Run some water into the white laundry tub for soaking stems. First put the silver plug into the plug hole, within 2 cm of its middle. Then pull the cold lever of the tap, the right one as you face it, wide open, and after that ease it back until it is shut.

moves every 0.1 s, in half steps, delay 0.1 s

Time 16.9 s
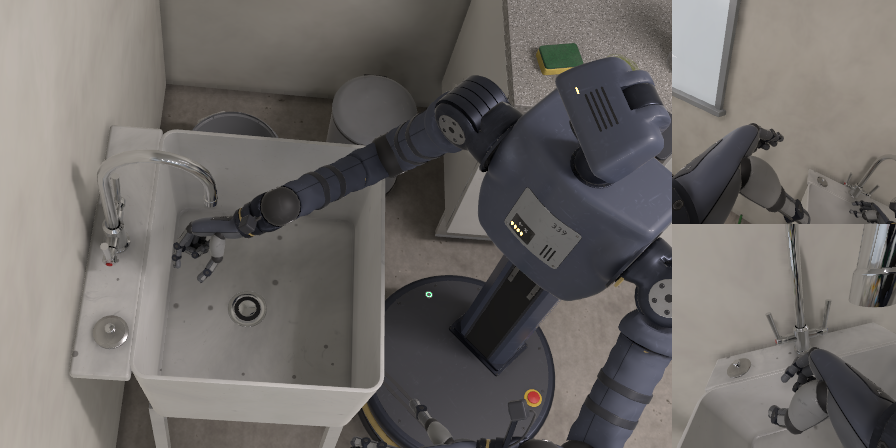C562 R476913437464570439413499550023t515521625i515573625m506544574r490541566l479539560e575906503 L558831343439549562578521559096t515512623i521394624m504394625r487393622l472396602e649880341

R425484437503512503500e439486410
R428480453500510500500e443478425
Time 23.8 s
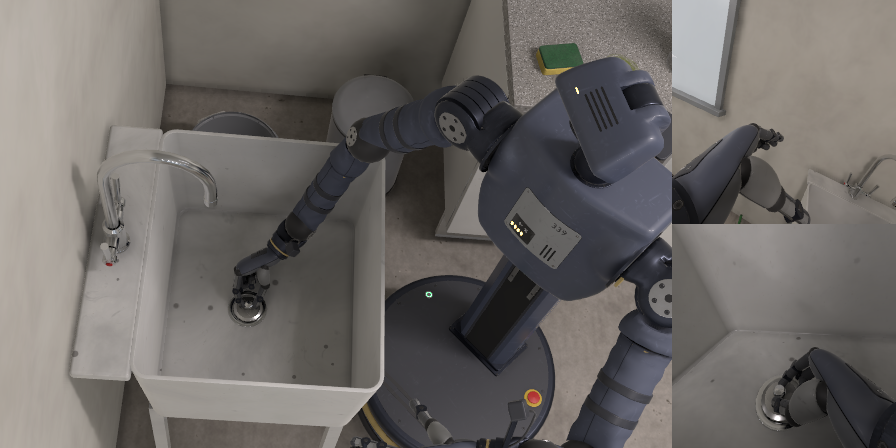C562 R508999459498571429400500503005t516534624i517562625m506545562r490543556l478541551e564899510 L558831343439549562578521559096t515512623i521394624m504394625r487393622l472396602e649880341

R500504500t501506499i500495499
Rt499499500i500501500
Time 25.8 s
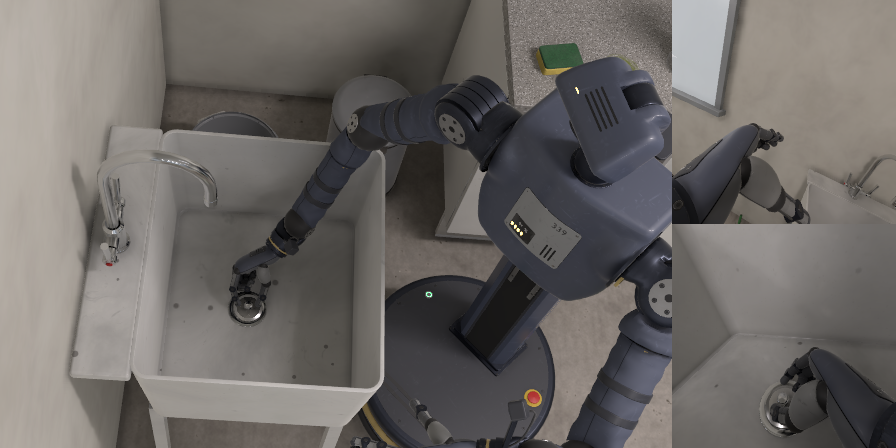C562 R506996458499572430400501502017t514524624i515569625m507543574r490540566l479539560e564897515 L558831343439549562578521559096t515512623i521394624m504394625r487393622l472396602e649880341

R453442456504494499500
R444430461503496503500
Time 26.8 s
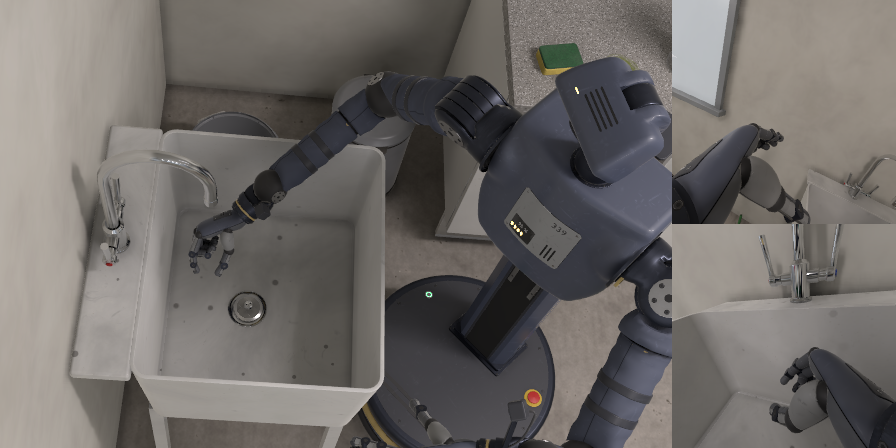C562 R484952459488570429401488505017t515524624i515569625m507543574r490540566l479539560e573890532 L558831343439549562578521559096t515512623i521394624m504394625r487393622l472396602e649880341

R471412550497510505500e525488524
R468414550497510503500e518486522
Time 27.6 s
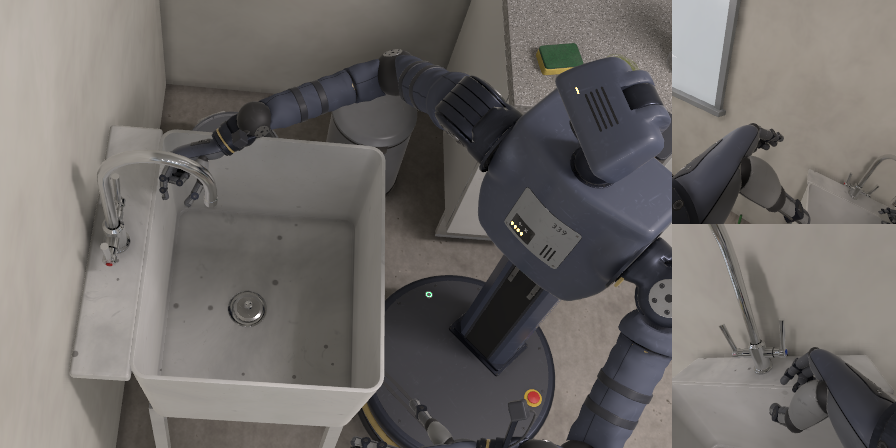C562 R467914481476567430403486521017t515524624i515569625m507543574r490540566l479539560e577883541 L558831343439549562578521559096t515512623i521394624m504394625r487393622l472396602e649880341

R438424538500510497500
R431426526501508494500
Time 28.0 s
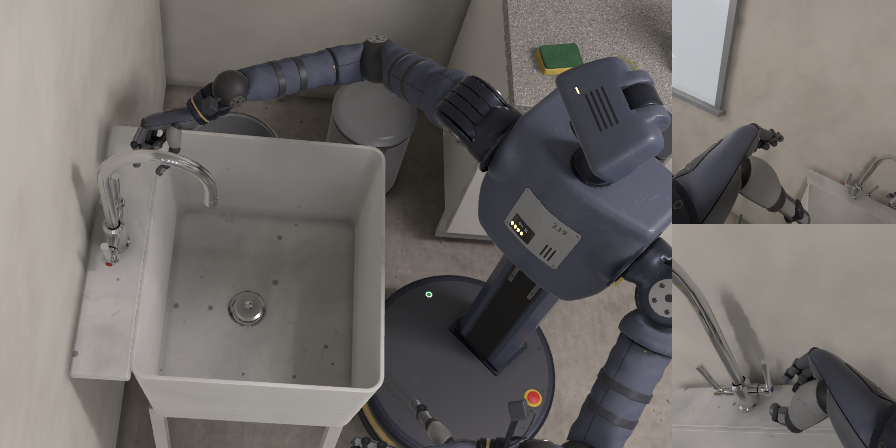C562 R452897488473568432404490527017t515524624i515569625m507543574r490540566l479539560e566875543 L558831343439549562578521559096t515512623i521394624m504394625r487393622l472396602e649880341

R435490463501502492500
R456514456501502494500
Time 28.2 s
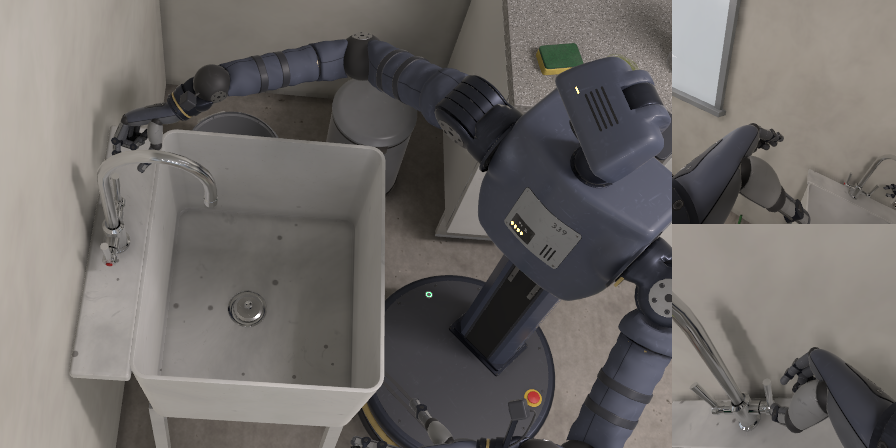C562 R444894485475569432404493528017t515524624i515569625m507543574r490540566l479539560e557870540 L558831343439549562578521559096t515512623i521394624m504394625r487393622l472396602e649880341

R477528459500500497500t500504500i500496500
R489530468t500505500
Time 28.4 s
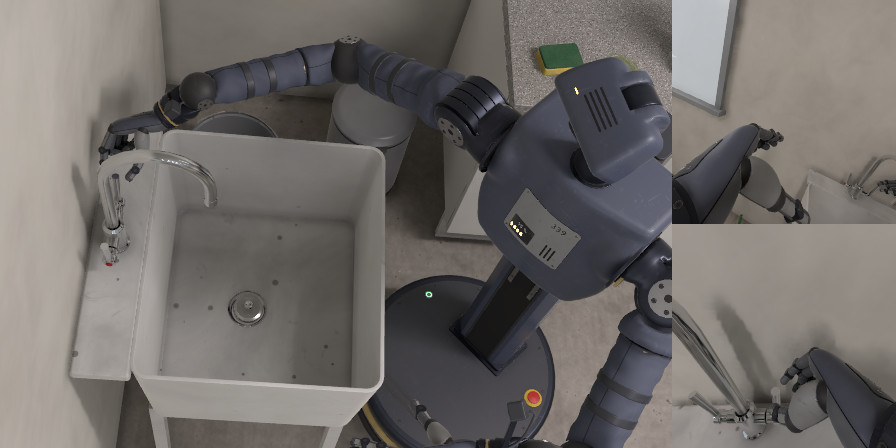C562 R440896480476570432404495528017t515524624i515569625m507543574r490540566l479539560e551869537 L558831343439549562578521559096t515512623i521394624m504394625r487393622l472396602e649880341

R495524478i500495500
R498512488t500504500i500495500
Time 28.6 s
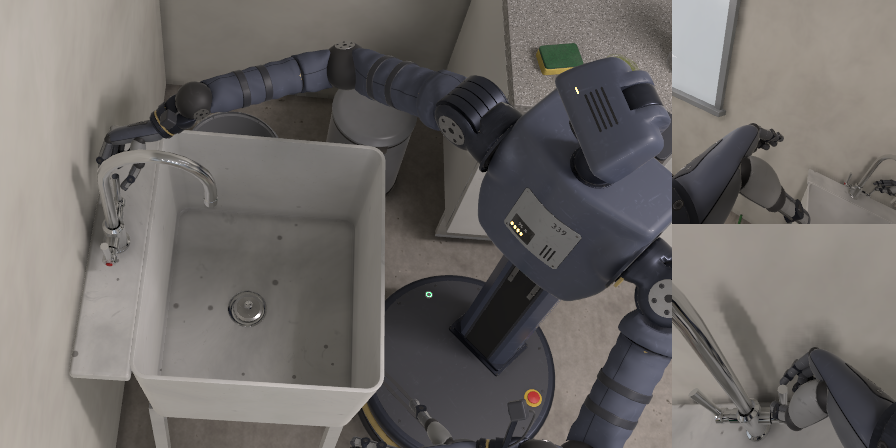C562 R439899477477570432404495528012t515528624i515566625m507543574r490540566l479539560e549870534 L558831343439549562578521559096t515512623i521394624m504394625r487393622l472396602e649880341

R499504496t500504500i500495500
Rt500504500i500495500
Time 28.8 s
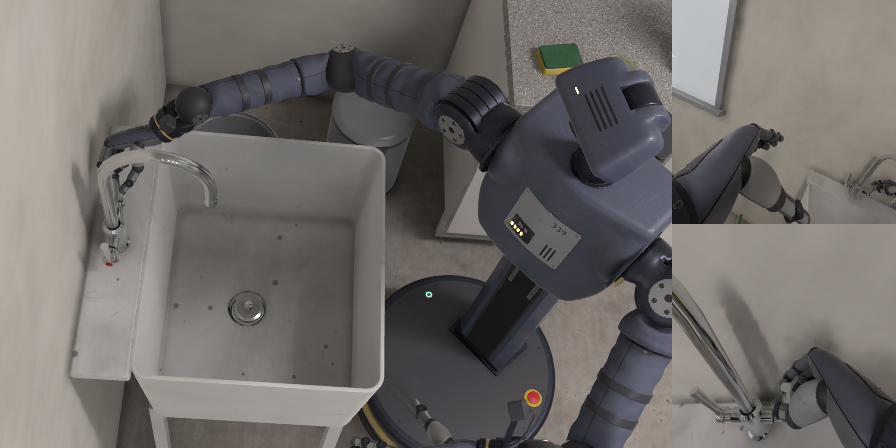C562 R439900476477570432404495528008t515530624i515563625m507543574r490540566l479539560e548871533 L558831343439549562578521559096t515512623i521394624m504394625r487393622l472396602e649880341

Rt500504500i501495500
Rt500504500i501495500
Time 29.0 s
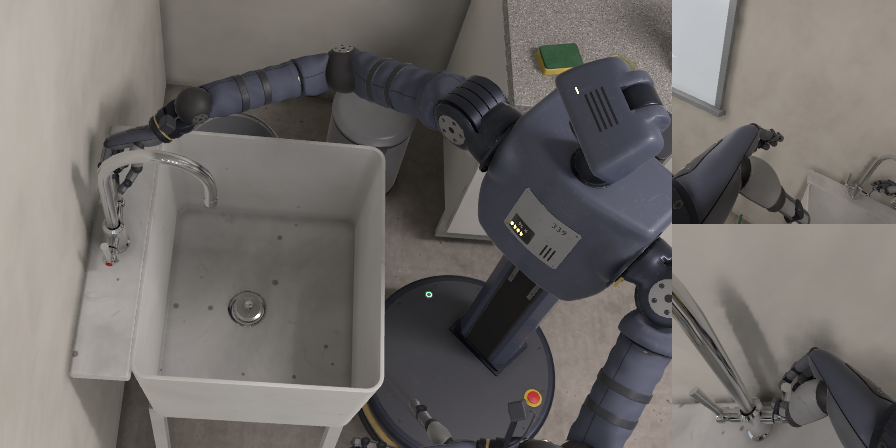C562 R439900476477570432404495528004t515532624i516560626m507543574r490540566l479539560e548871532 L558831343439549562578521559096t515512623i521394624m504394625r487393622l472396602e649880341

Rt500504500i501495500
Rt499504500i500495500
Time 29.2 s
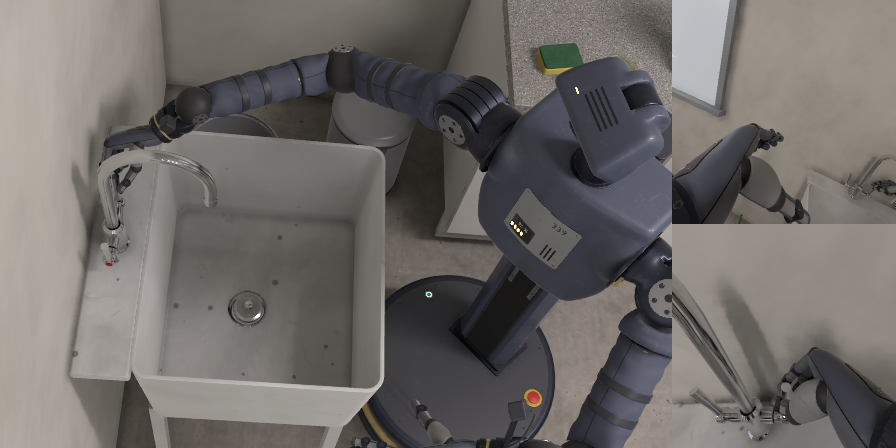C562 R439900476477570432404495528000t515535624i516557626m507543574r490540566l479539560e548871532 L558831343439549562578521559096t515512623i521394624m504394625r487393622l472396602e649880341

Rt499504500i500495500
R503500500t500504500i500496500
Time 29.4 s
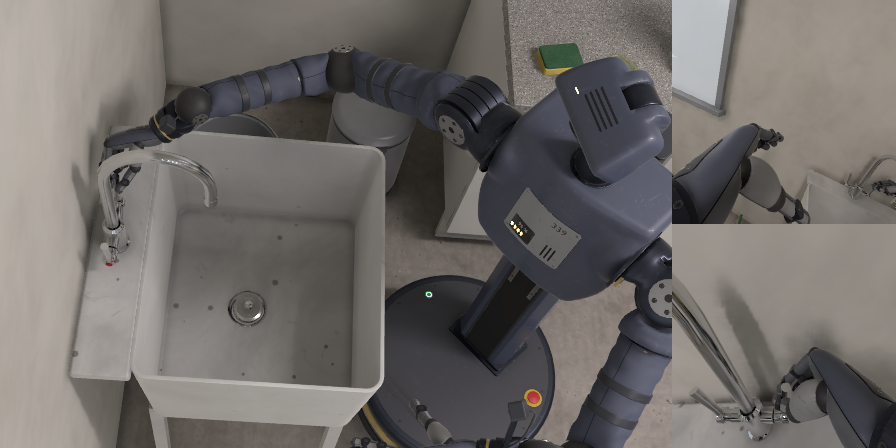C562 R439900476477570432404495528000t515537624i516554626m507543574r490540566l479539560e548871532 L558831343439549562578521559096t515512623i521394624m504394625r487393622l472396602e649880341

R510500500500502510500t501505499i501494498m500500499
R519502498501500520500t502513495i503484493m500500497r500500498l500501498
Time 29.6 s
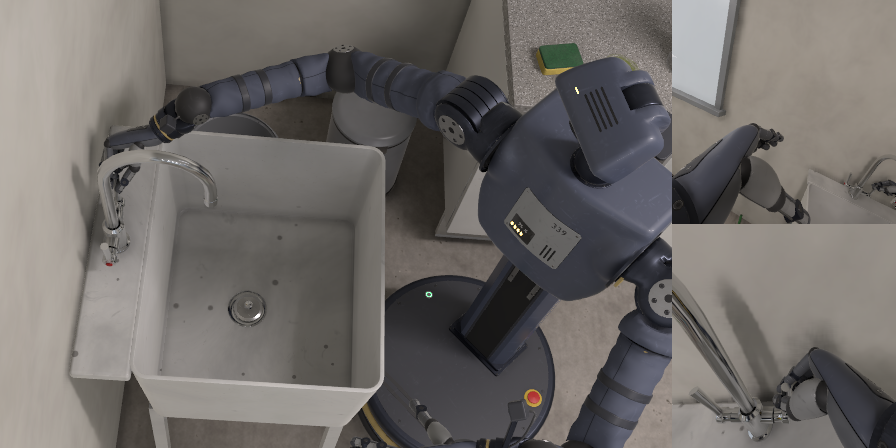C562 R439900476476569432404494528000t515538625i516555626m507543574r490540566l479539560e548871533 L558831343439549562578521559096t515512623i521394624m504394625r487393622l472396602e649880341

R529504497500500526500t502521490i505475487r500500497l501500497
R536506499501500533500t502523488i506472485m500500497r500500497l501500497
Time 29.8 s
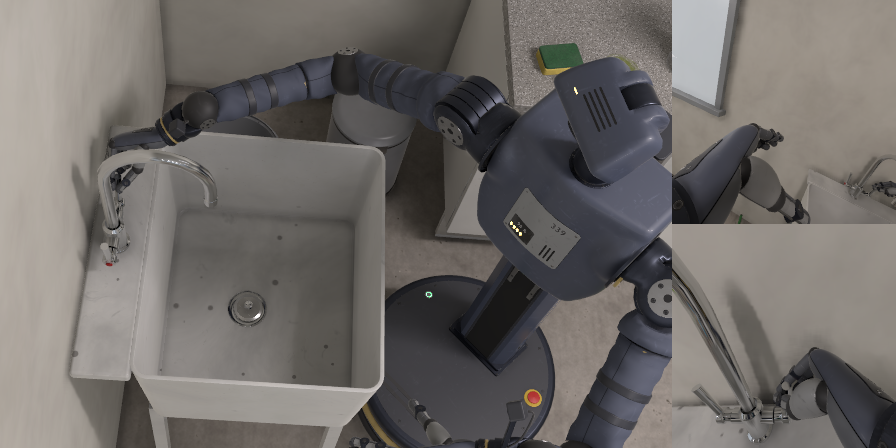C562 R441901476470567432405486528000t516541624i517552625m507543572r490540565l479539559e552874533 L558831343439549562578521559096t515512623i521394624m504394625r487393622l472396602e649880341

R537510501501500536500t502523489i505475487m500500497r500500497l501501497
R535512502501500536500m500500497r500500497l501500497
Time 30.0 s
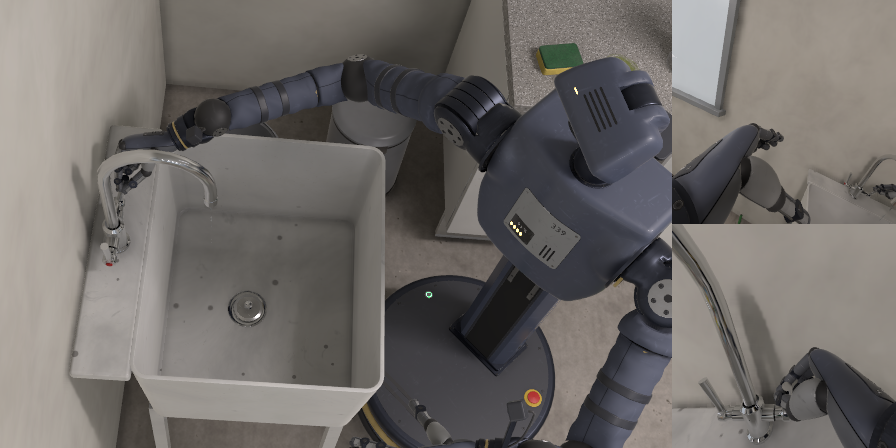C562 R444901476462563433408474528000t516542623i517551624m507543571r490540563l479539557e557879533 L558831343439549562578521559096t515512623i521394624m504394625r487393622l472396602e649880341

R534516500501500536500m500500497r500500497l500500498
R533520502499500537500i505475487m500500497r500500497l500500498
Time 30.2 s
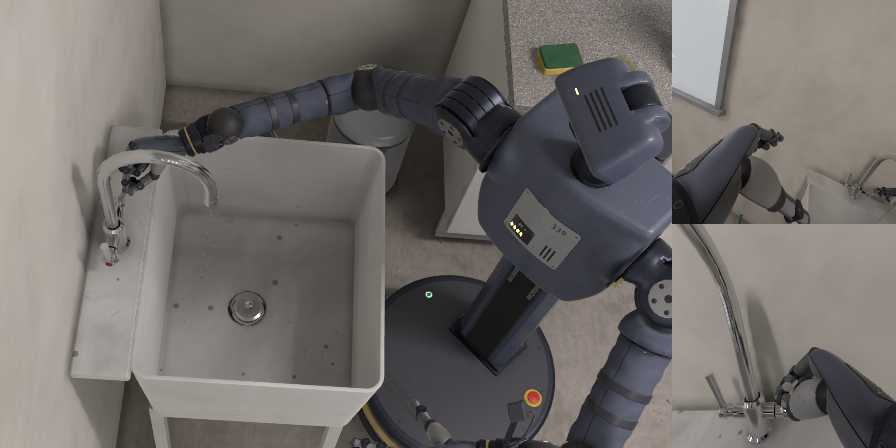C562 R447902476454558433412462528000t516542623i517551625m507543569r490540561l479539555e563885532 L558831343439549562578521559096t515512623i521394624m504394625r487393622l472396602e649880341

R531524503499500537500m500500497l500500498
R530526501501500536500m500500497r500501498l500501498
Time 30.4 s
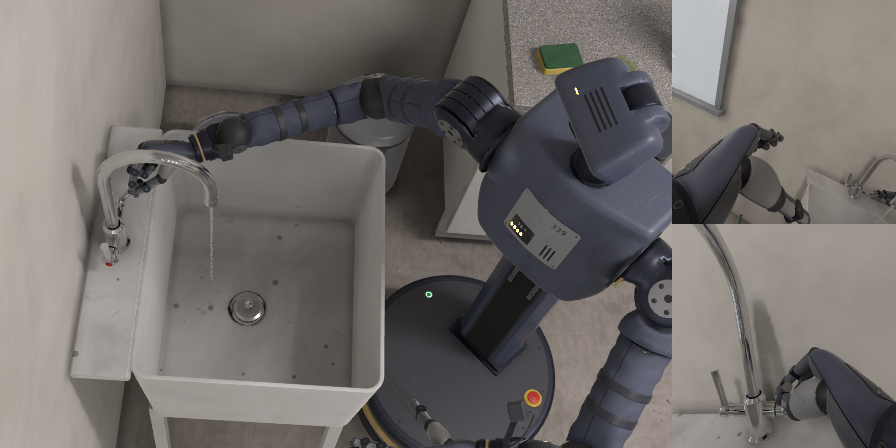C562 R449904475446551433418450528000t516543623i517551625m507543567r491540559l479540554e568889530 L558831343439549562578521559096t515512623i521394624m504394625r487393622l472396602e649880341

R527530501501500536500m500500497
R524532504501500536500m500501498r499501498l500501499
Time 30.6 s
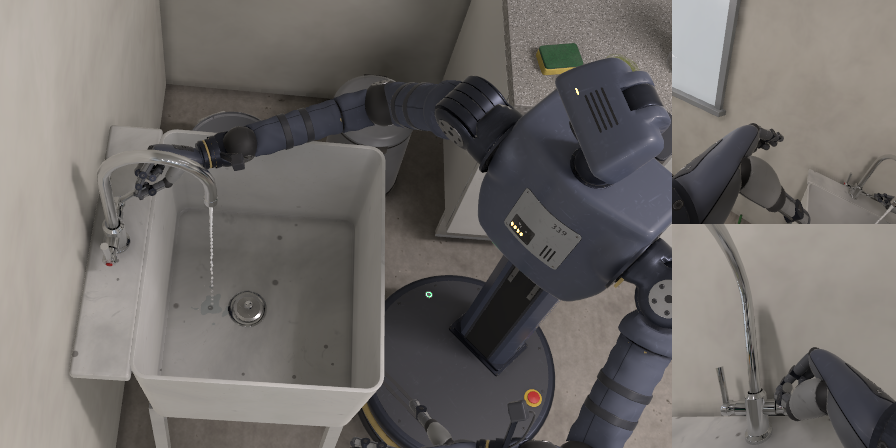C562 R452906475440544433425439527000t516543623i517551625m507543565r491540558l479540552e572892529 L558831343439549562578521559096t515512623i521394624m504394625r487393622l472396602e649880341

R521534503500502534500r499501499l500501499
R518536503500502534500m500501499
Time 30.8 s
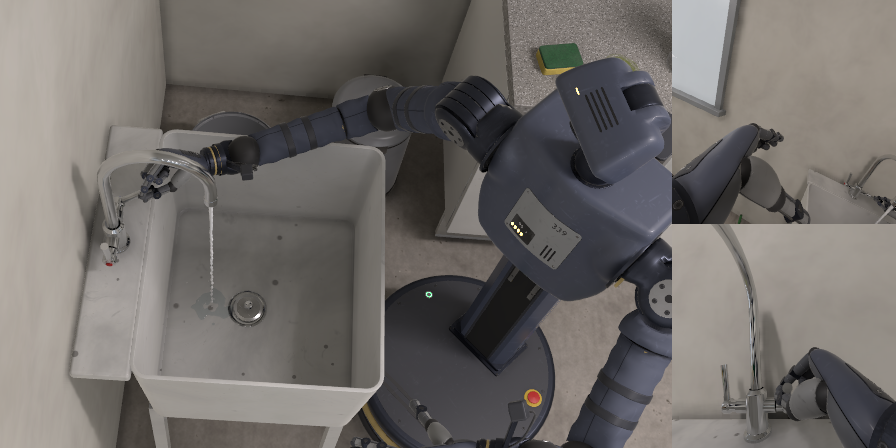C562 R454908475434535433434430527000t516543623i517551625m507544564r490541557l479541552e574894527 L558831343439549562578521559096t515512623i521394624m504394625r487393622l472396602e649880341

R514538504502500534500m500501499r500502499l500501499
R511540504501500533500
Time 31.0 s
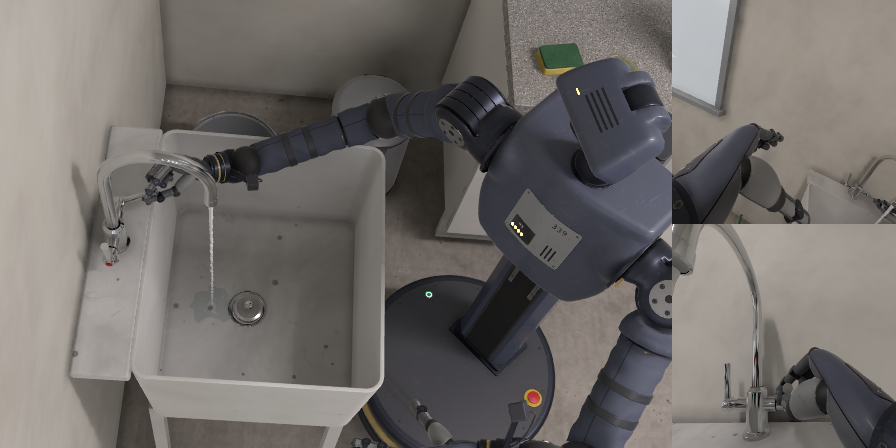C562 R455911475430526434444422528000t516543623i517551625m507545563r490541557l478541551e574896523 L558831343439549562578521559096t515512623i521394624m504394625r487393622l472396602e649880341

R507538505500500531500t503522489
R504534505500500526500
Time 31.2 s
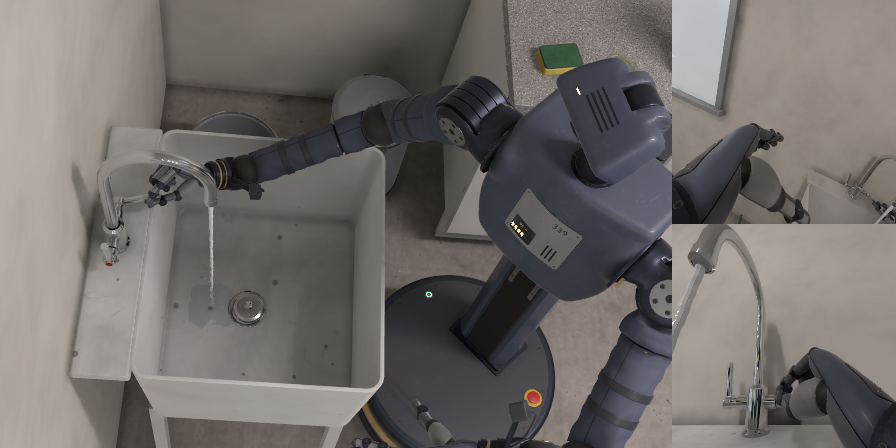C562 R456914475427517434455415527000t516543623i517551625m507545563r490543556l478542551e571898520 L558831343439549562578521559096t515512623i521394624m504394625r487393622l472396602e649880341

R501530504500500516500
R501526504501500507500
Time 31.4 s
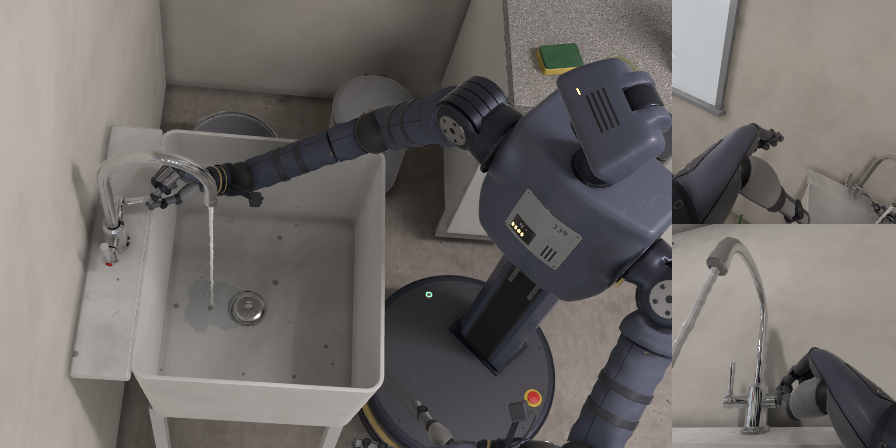C562 R457916475426511434463411527000t516543622i517551625m507545563r490543556l478542551e568898515 L558831343439549562578521559096t515512623i521394624m504394625r487393622l472396602e649880341

R499520506
R499522506t503521490i505473486
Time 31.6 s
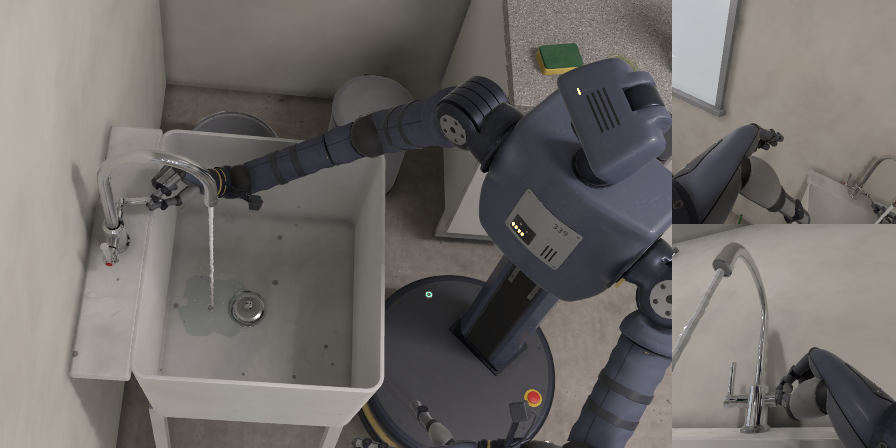C562 R457916475426508434466410527000t516544622i517552625m507545563r490543556l478542551e566899513 L559831343439549562578521559096t515512623i521394624m504394625r487393622l472396602e649880341

R499522506500500497500
hold
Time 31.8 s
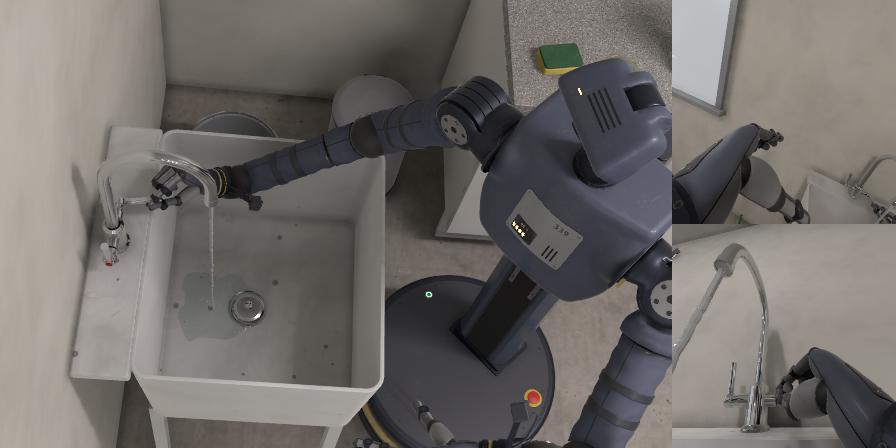C562 R457917475426508433466410527000t516544622i517553625m507545563r490543556l478542551e565898512 L559831343439549562578521559096t515512623i521394624m504394625r487393622l472396602e649880341

Rt503519491
hold
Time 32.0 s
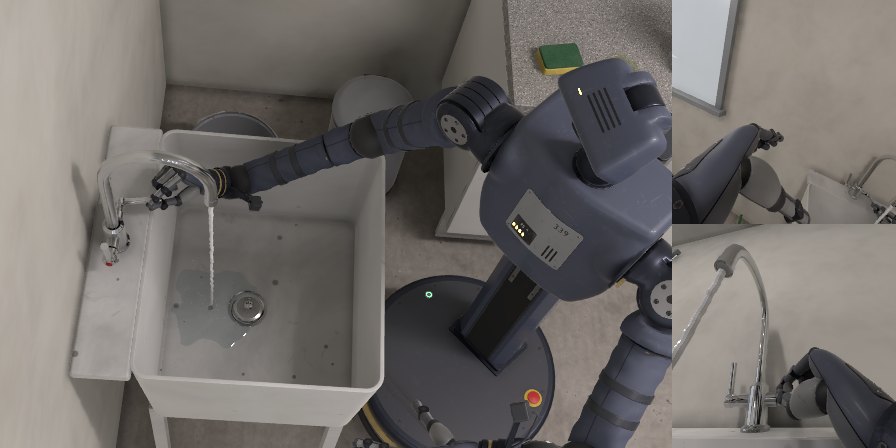C562 R457917475426508433466410527000t516545622i517553626m507545563r490543556l478542551e565898512 L559831343439549562578521559096t515512623i521394624m504394625r487393622l472396602e649880341

hold
R498514507
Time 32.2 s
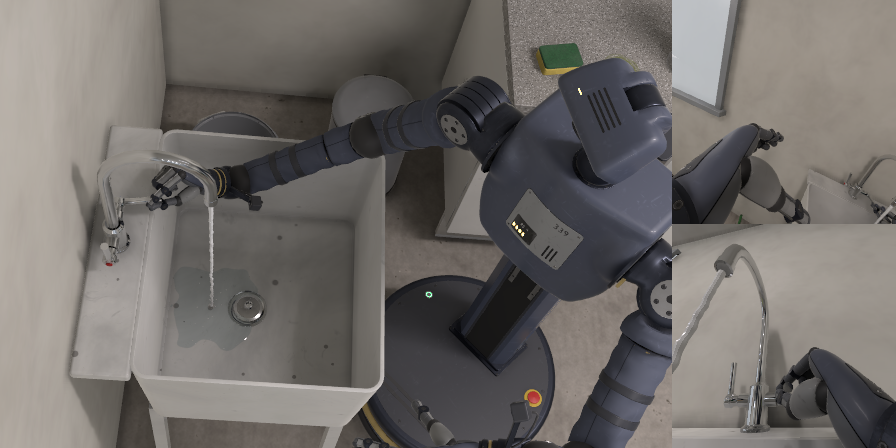C562 R457917475426508433466410527000t516545622i517553626m507545563r490543556l478542551e565898512 L559831343439549562578521559096t515512623i521394624m504394625r487393622l472396602e649880341

R498504507501500492500
R497492505499502477500i505472485
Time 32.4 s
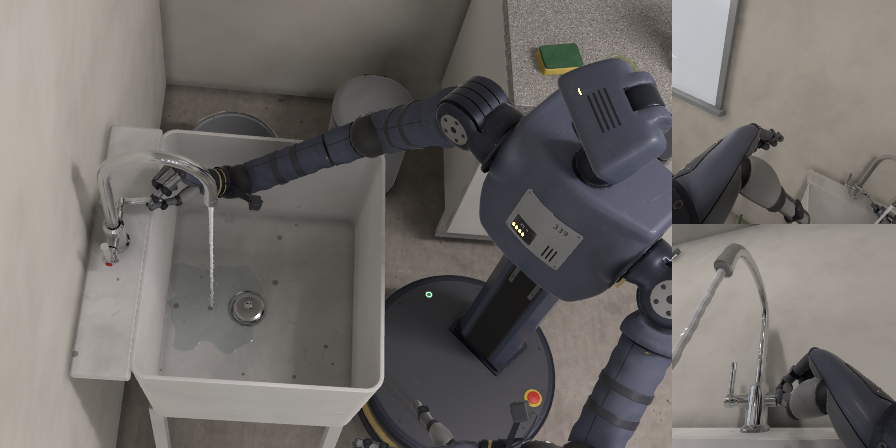C562 R457916475426509433465410527000t516544622i517553625m507545563r490543556l478542551e565898513 L559831343439549562578521559096t515512623i521394624m504394625r487393622l472396602e649880341

R494478505498502466500t503521490
R492468506498500463500t504523489i505474487
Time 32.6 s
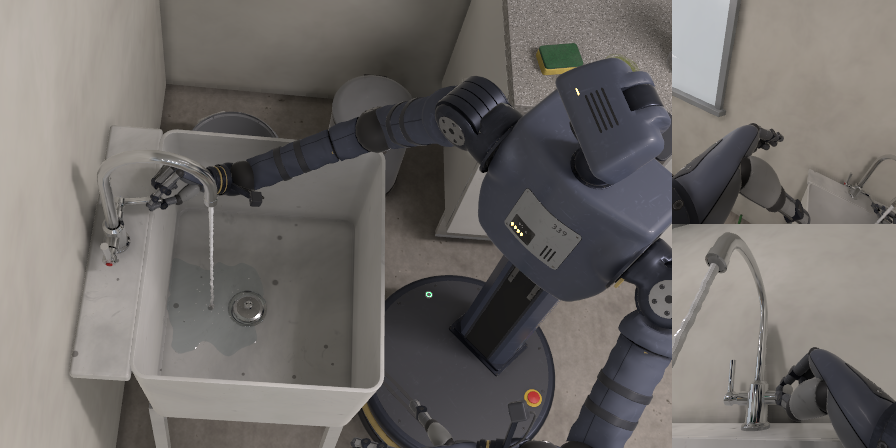C562 R456916475427517434456414527000t515541623i517550625m507545563r490543556l478542551e569899516 L558831343439549562578521559096t515512623i521394624m504394625r487393622l472396602e649880341

R487460506498500463500t505525488i504477488
R484460506498500463500t505526488
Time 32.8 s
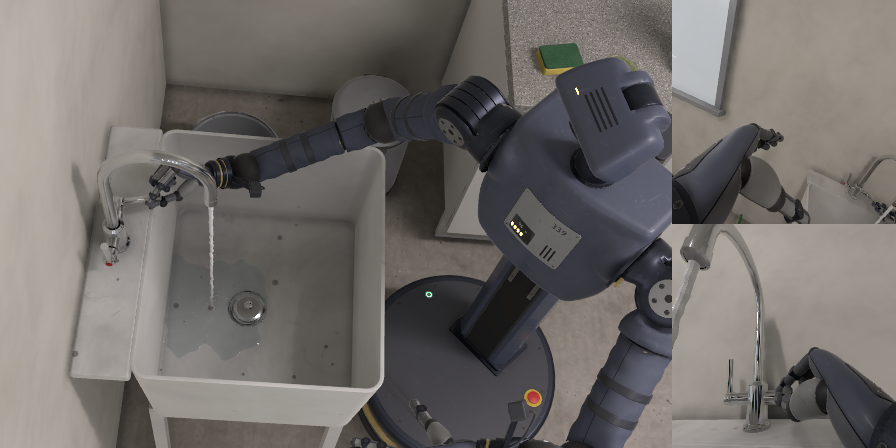C562 R456913475430526434445421527000t515541623i517550625m507545563r490543556l478542551e573897521 L558831343439549562578521559096t515512623i521394624m504394625r487393622l472396602e649880341

R481462505498500460500
R478466505498500460500
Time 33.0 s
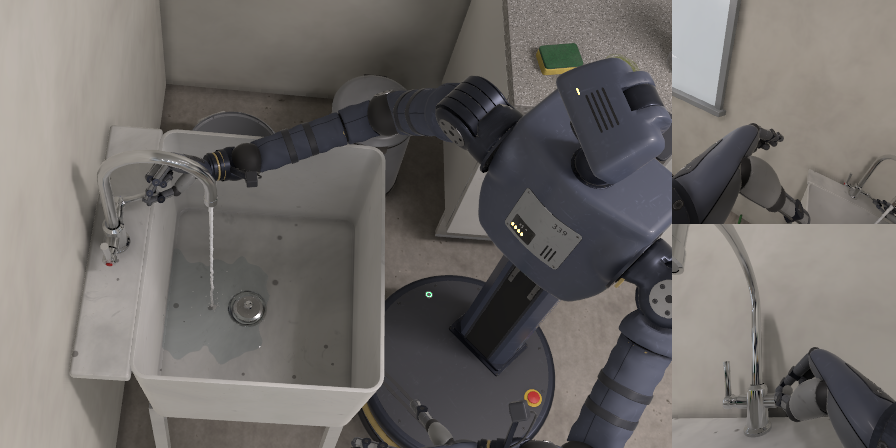C562 R455910475434535433434430528000t516541623i517550625m507545563r490543556l478542551e574896525 L558831343439549562578521559096t515512623i521394624m504394625r487393622l472396602e649880341

R475468505499500462500
R470470504499500462500
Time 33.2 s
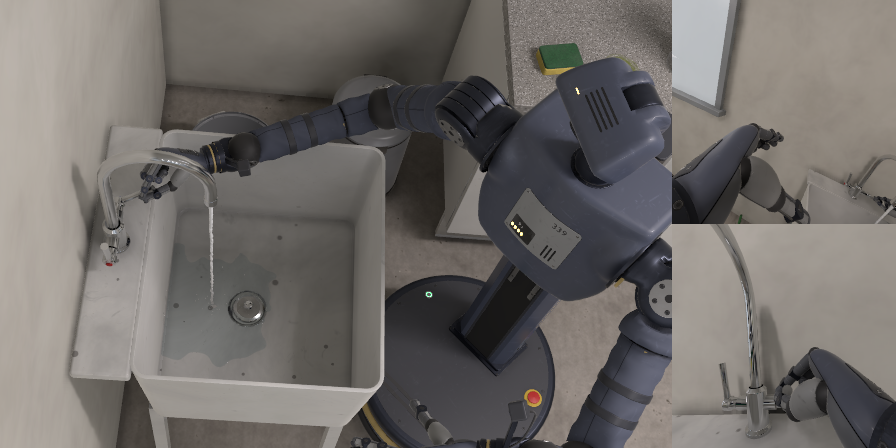C562 R453907475440544433425440528000t516541623i517550625m507545563r490543556l478542551e574894527 L558831343439549562578521559096t515512623i521394624m504394625r487393622l472396602e649880341

R468472505499500462500
R465476505499500462500
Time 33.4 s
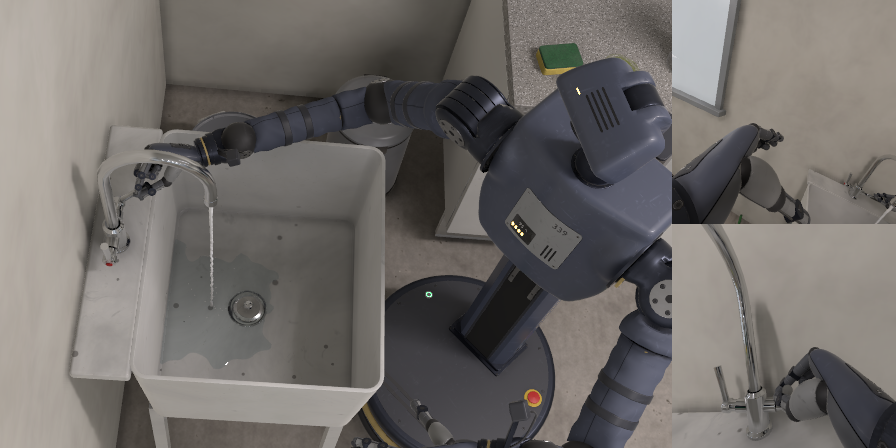C562 R450904475447552433417452528000t516541623i517550625m507545563r490543556l478542551e571891529 L558831343439549562578521559096t515512623i521394624m504394625r487393622l472396602e649880341

R463480505499500462500t504526487e441442526
R463484505498500460500
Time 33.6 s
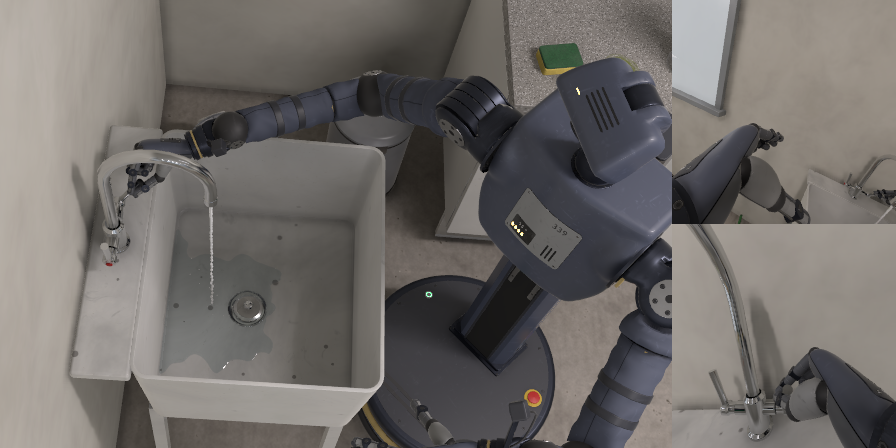C562 R447902475455559433411464528000t516541623i517550625m507545563r490543556l478542551e566888531 L558831343439549562578521559096t515512623i521394624m504394625r487393622l472396602e649880341

R463488505499500462500
R463492505499500464500
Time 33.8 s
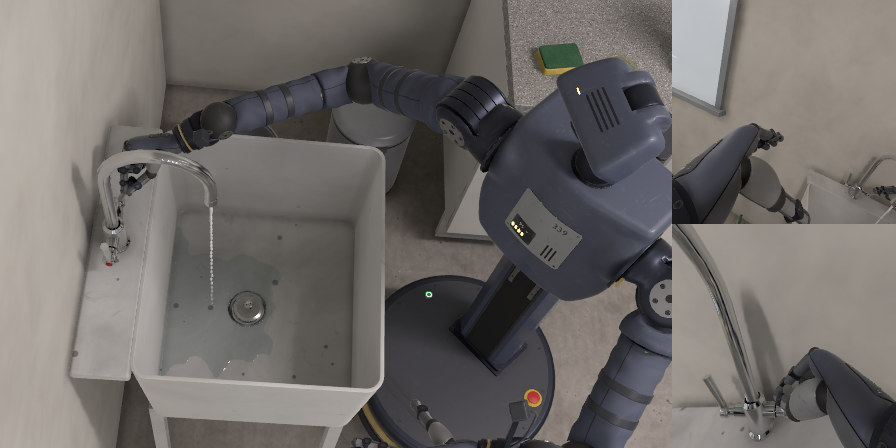C562 R444901475464564432407477528000t517541623i517550625m507545563r490543556l478542551e559881533 L559831343439549562578521559096t515512623i521394624m504394625r487393622l472396602e649880341

R465496505500500469500
R471498506501500476500t502524489i505475487
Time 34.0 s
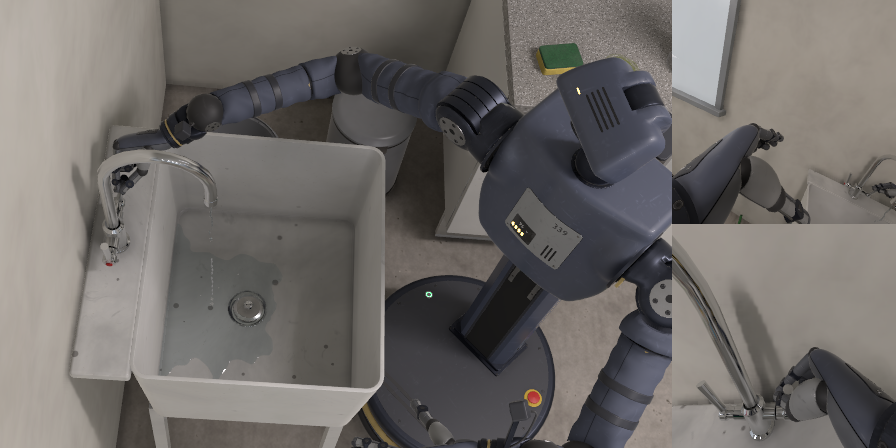C562 R441901475472568432405489529000t517541623i517550625m507545563r490543556l478542551e553874534 L559831343439549562578521559096t515512623i521394624m504394625r487393622l472396602e649880341

R477500506500500482500
R482502507i505475486
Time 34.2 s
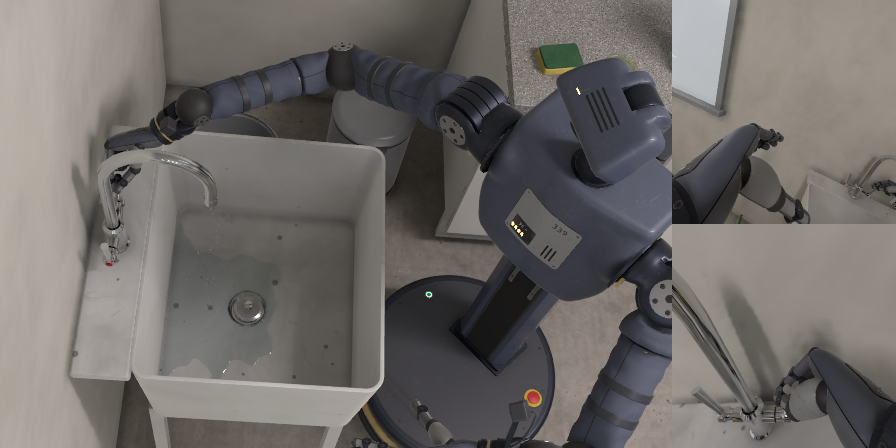C562 R439900475478570432404497528000t516541623i517549625m507545563r490543556l478542551e548870533 L558831343439549562578521559096t515512623i521394624m504394625r487393622l472396602e649880341

R485502507t502526488
R487502506
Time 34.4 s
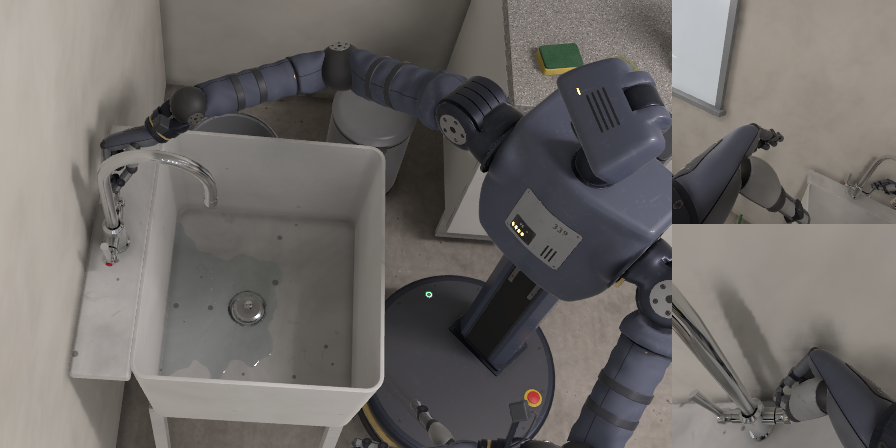C562 R438900476479570432404499528000t516539624i517548624m507545563r490543556l478542551e546869532 L559831343439549562578521559096t515512623i521394624m504394625r487393622l472396602e649880341

R485504504i505477487
R487506506499500498500
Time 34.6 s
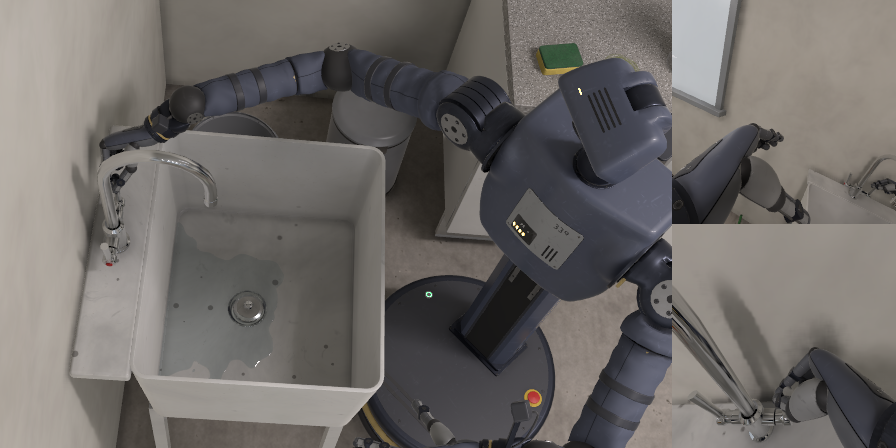C562 R437900476479571432404499528000t516538624i517547624m507545563r490543556l478542551e545869531 L559831343439549562578521559096t515512623i521394624m504394625r487393622l472396602e649880341

hold
hold
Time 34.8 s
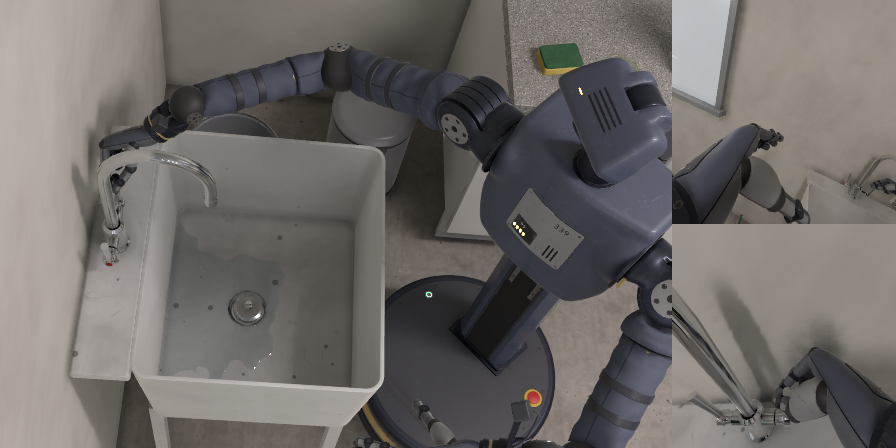C562 R437900476479570432404499528000t516538624i517547624m507545563r490543556l478542551e545869531 L559831343439549562578521559096t515512623i521394624m504394625r487393622l472396602e649880341

hold
hold
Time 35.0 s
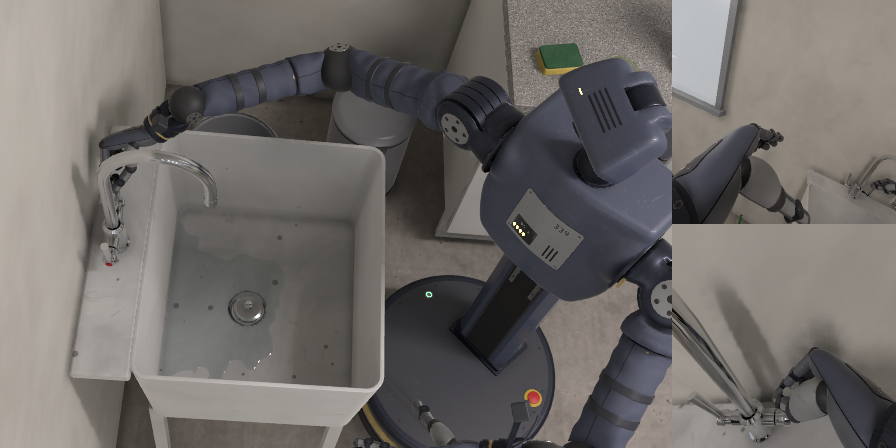C562 R437900476479570432404499528000t516537624i517546624m507545563r490543556l478542551e545869531 L559831343439549562578521559096t515512623i521394624m504394625r487393622l472396602e649880341

hold
R492504506t502523490i503484491m500500501r500500501l500500501
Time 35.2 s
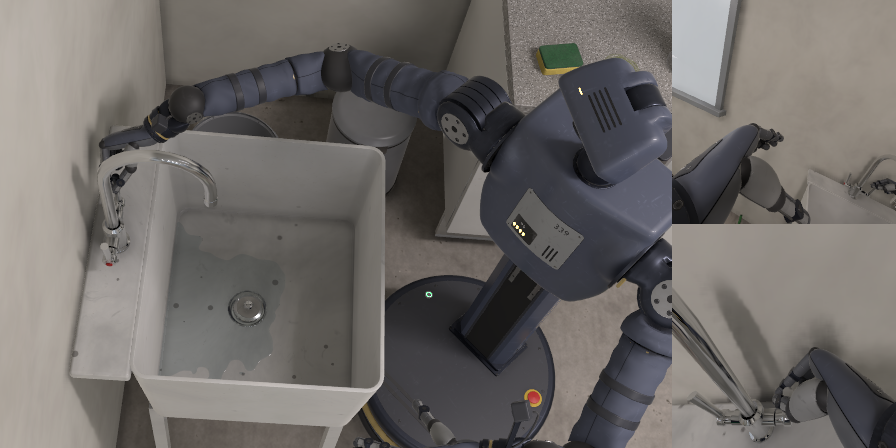C562 R437900476479570432404499528000t516537624i517546624m507545563r490543556l478542551e545869531 L559831343439549562578521559096t515512623i521394624m504394625r487393622l472396602e649880341

R497502505t500506496i500502498m500499505r500500503l501499504
R499502506t499487500i498524503m500498508r500498507l501498507
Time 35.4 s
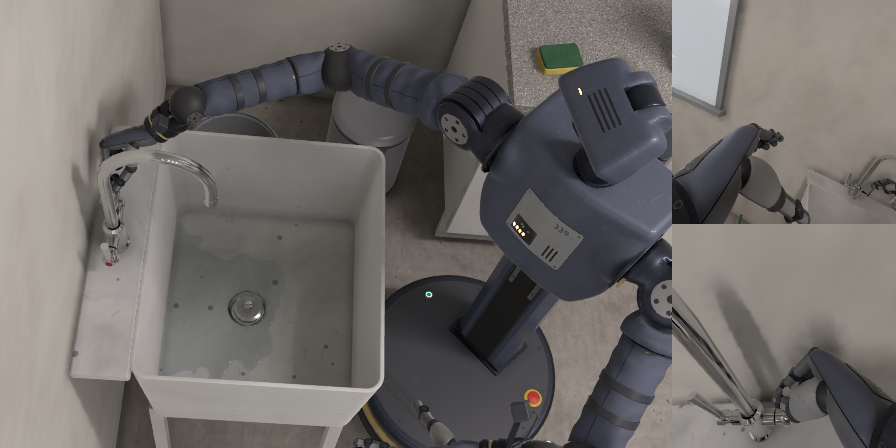C562 R437900476479570432404499529000t516538624i518547624m507545563r490543557l478542551e545869531 L559831343439549562578521559096t515512623i521394624m504394625r487393622l472396602e649880341

R502498506t499481501i498526502m500500506r500498508l500498504
R505486506500500500500t498481501i498521502m500500503
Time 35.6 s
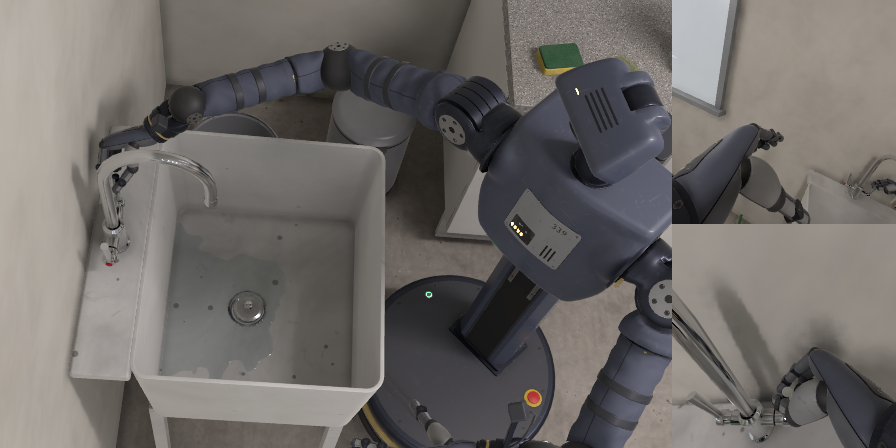C562 R437901476479571432404500529005t516532623i516560625m507543569r490541561l479540556e546868532 L558831343439549562578521559096t515512623i521394624m504394625r487393622l472396602e649880341

R509474508500500503500t499491501m500500502r500499503l500500502
R518468516499500506500t500498500m500499504
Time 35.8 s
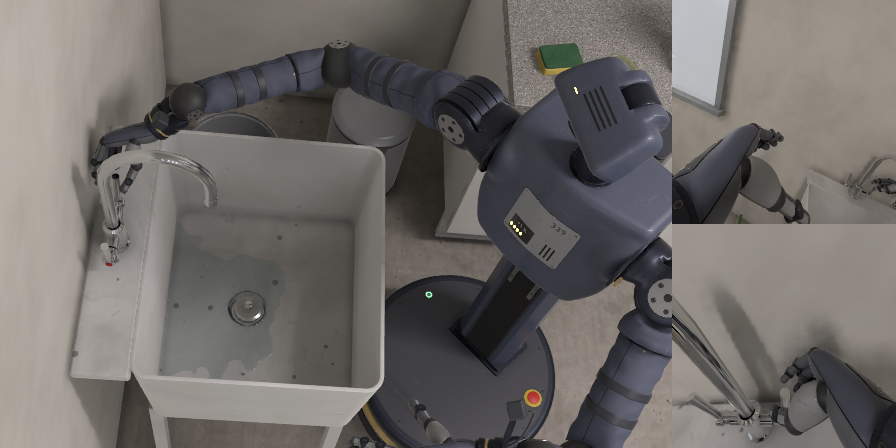C562 R438899477479570432404499529024t515520624i515573626m507544570r490541565l478540557e546868533 L558831343439549562578521559096t515512623i521394624m504394625r487393622l472396602e649880341

R531462521499498508500t500502500i500500499
R550466529500498510500i500499500
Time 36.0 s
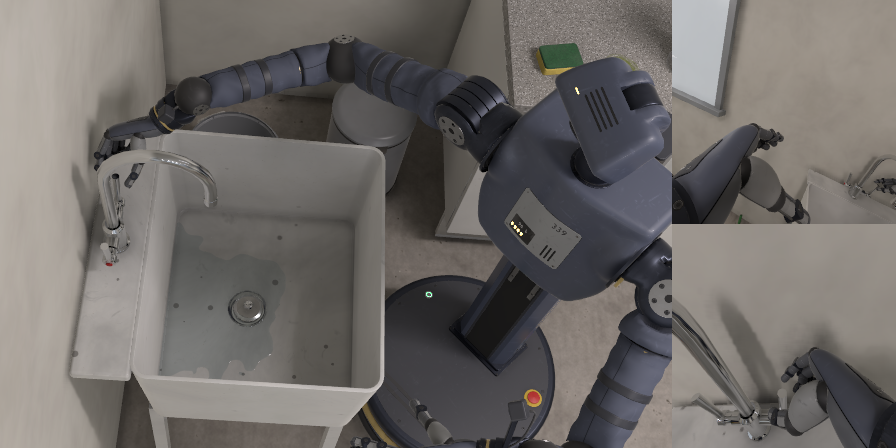C562 R440895479477570432404497529025t515519624i515574626m507543573r490540566l478540558e548867535 L558831343439549562578521559096t515512623i521394624m504394625r487393622l472396602e649880341

R568472535500500513500t500497500i500503500l501499501
R580476540501500514500t500491500i500509500
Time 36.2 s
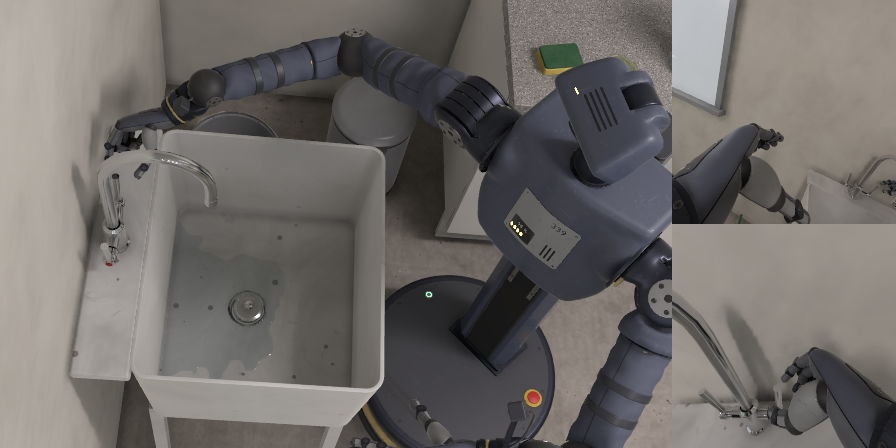C562 R446891482475569432404493528023t515520624i515574626m507543574r490540566l478540559e553867540 L558831343439549562578521559096t515512623i521394624m504394625r487393622l472396602e649880341

R584480542501500514500
R577484537500500513500t500495500i500504500e588524525
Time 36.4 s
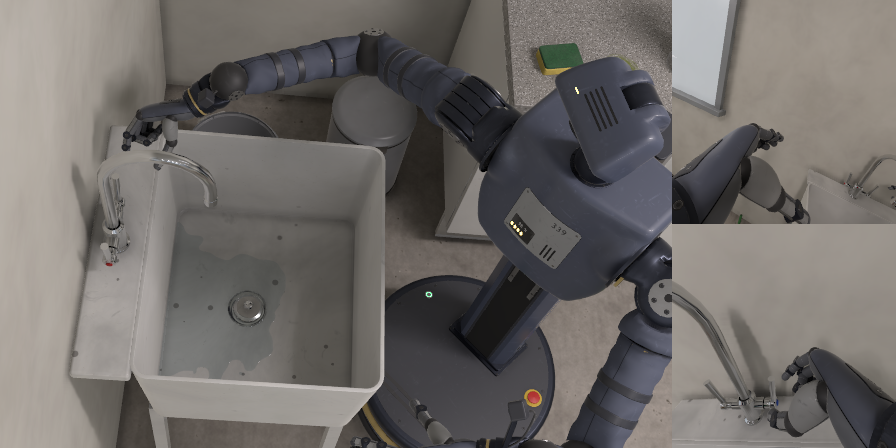C562 R455889487470568433405487529032t515515624i515580626m507543574r490540566l479539559e563871544 L558831343439549562578521559096t515512623i521394624m504394625r487393622l472396602e649880341

R567488531499500511500
R553492524499498508500
